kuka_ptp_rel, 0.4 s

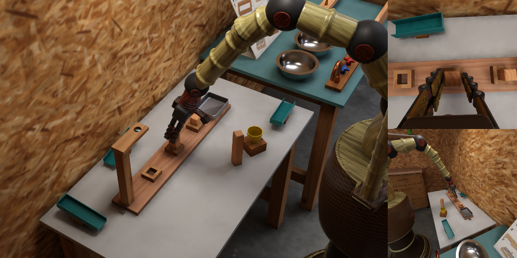R joints -27 38 29 80 -16 13 26, 680 310 92, 33 9 -94, 28 -96 0, 42. Torso joints 265. Base. Camera -412 1194 1415, 55 -49 -68, -67 -74 0

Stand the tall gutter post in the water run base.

PTP_REL {A1 -0.15, A2 -2.30, A3 -0.13, A4 1.86, A5 0.72, A6 0.59, A7 -0.85}
GRIP(57.8)
